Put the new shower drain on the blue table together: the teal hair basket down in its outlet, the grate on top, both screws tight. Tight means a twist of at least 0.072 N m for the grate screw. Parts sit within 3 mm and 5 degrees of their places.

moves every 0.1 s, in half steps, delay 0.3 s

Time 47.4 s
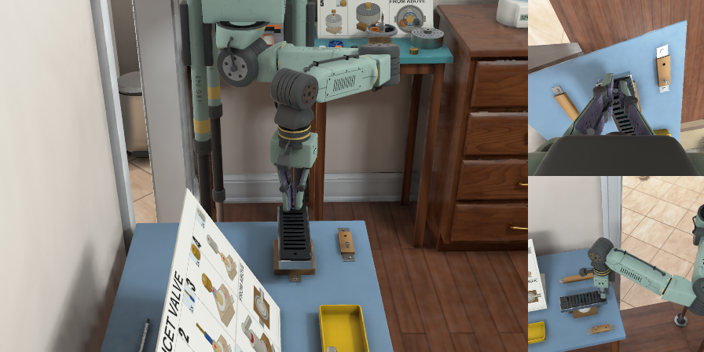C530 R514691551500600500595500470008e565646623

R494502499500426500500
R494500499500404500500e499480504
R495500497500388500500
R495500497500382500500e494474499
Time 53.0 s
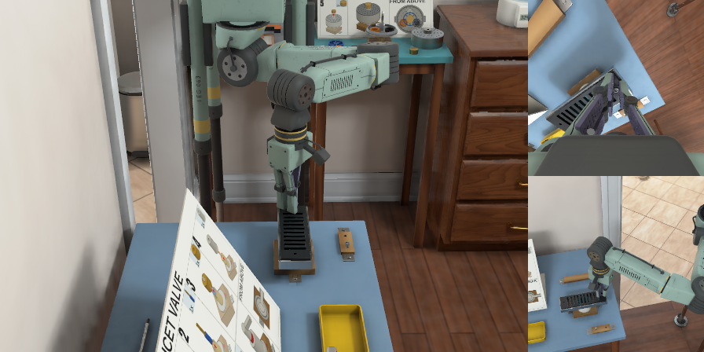C530 R512691550500600500576500565008e564646622

R506500501500598500500e503500505
R506500499500578500500
R504500499500546500500
hold
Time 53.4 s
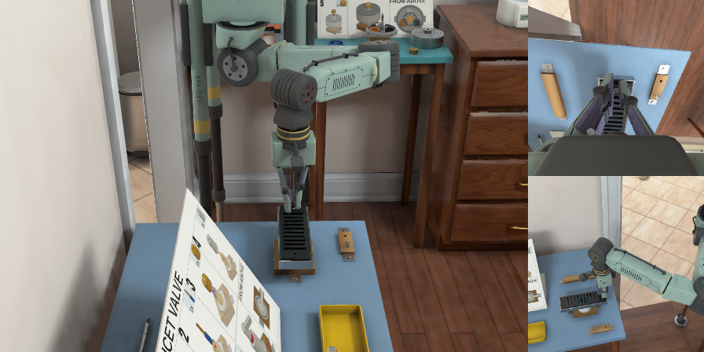C530 R514691551500600500599500490008e565645624

hold
hold
R500500500500486500510
R498500500500468500508e498488500
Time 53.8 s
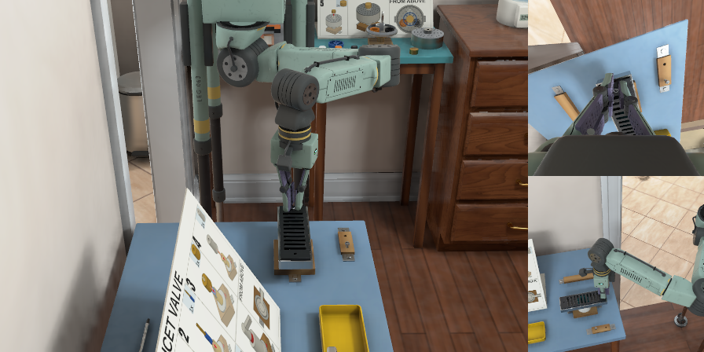C530 R514691551500600500595500470008e565647623

R498500500500448498500
R496500499500430500500
R496500499500408500500e496482499
R493500497500392500500
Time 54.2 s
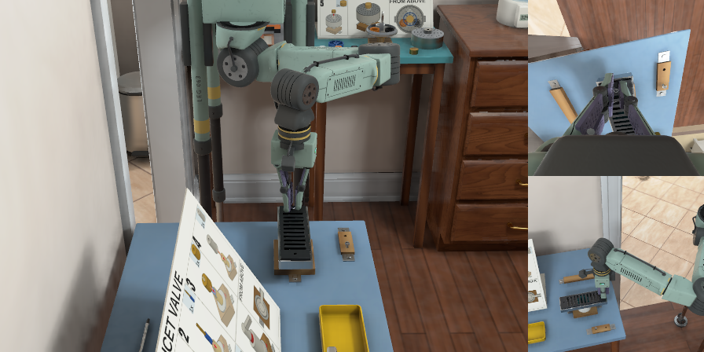C530 R514691551500600500600500491008e565645624

R493500497500388500500e494474499
R493500495500388500500
R497500495500388500500e494474501
R497500495500388500500
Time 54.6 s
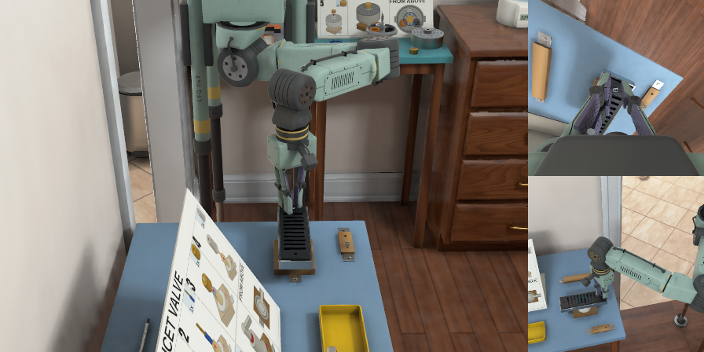C530 R512691550500600500580500560016e564641623

R499500494500384500500e492470502
R499500494500386500500
R501500494500386500500e493472504
R503500493498388500500
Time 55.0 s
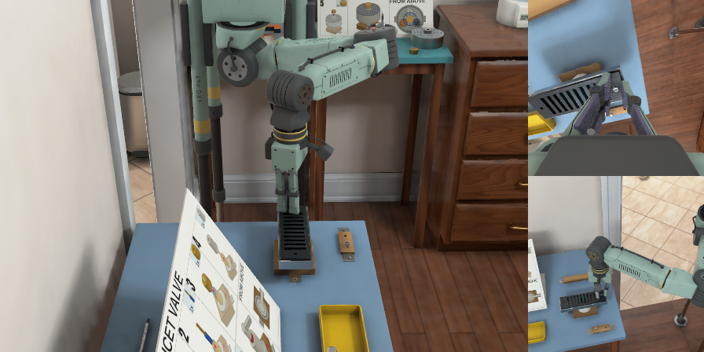C530 R512691549500600500510500600016e562636623

R505500495500388500500e493474504
R505500495500386500500e498494500
R505500495500388500500
R505502497500388500500
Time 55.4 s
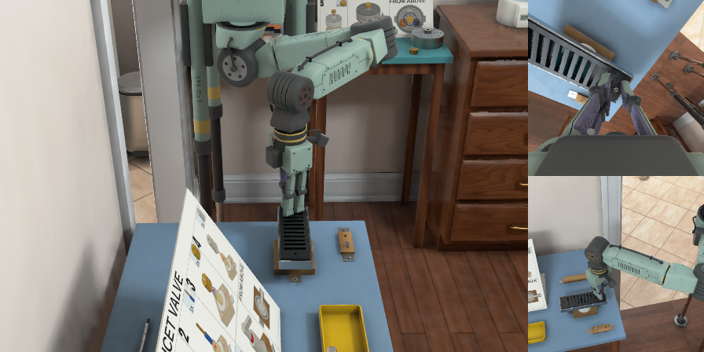C530 R512691548500600500433500574016e561630624

R506500499500384500500e504508501
R506500501500386500500
R507502503500388500500
R507500505500386500500e506504507
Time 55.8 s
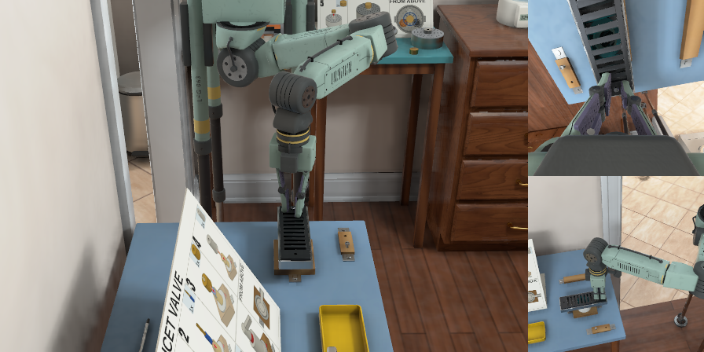C530 R513691547500600500400500500016e561631624

R505500505500384500500
R505502503500386500500e503502505
R503500505500388500500e503500505
R502500508500390500500
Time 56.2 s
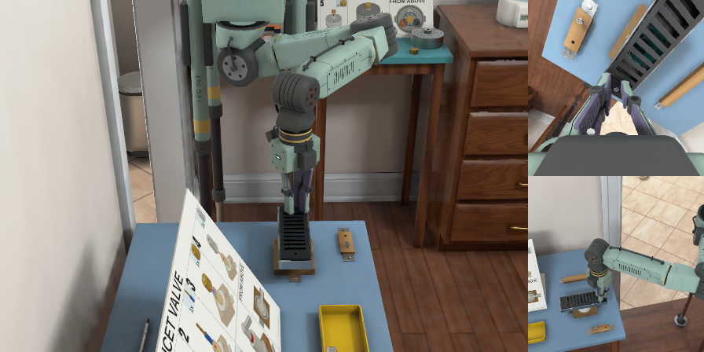C530 R515691548500600500433500426016e562631625

R501500506500404500500
R501500504500426500500e502506502
R500500502500458500500e506520499
R500502500500486500500
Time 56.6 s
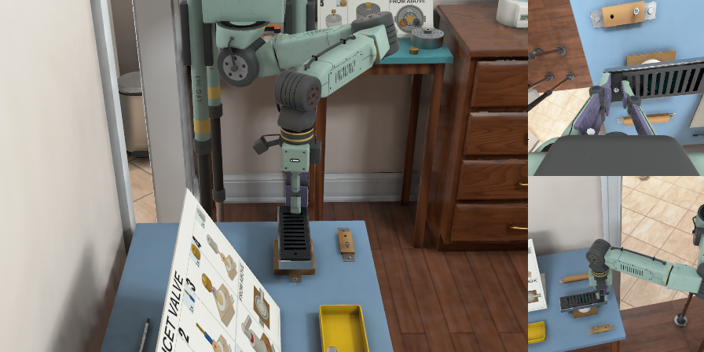C530 R515691549500600500503500400016e562629626

hold
hold
R500500498500514500484
R500500498500532500500
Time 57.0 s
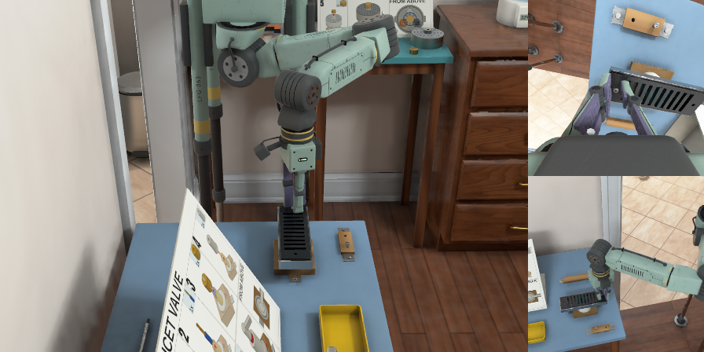C530 R515691549500600500522500402016e563632626

R499500496500556500500
R499500496500576500500e503518493
R499500494500598500500
R497500495500614500500e502524489
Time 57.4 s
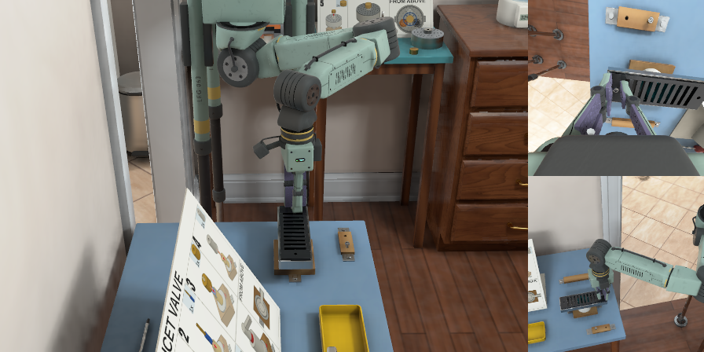C530 R515691549500600500500500400009e563634625

R495500495500618500500
R495500495500620500500e500522490
R493500497500620500500
R494500499500620500500e501520494
